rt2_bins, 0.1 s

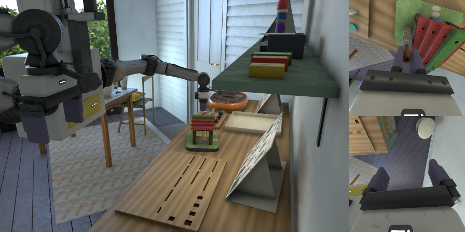R 312 -413 501, 0 0 -100, 0 -100 0, 94. L 405 702 188, 0 -1 -100, 18 -98 1, 18. Base. Camera 664 -821 690, -26 91 -34, 96 27 -2

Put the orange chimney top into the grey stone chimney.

0 128 128 128 128 128 128 0 128 128 127 128 128 128 255 128 128 128
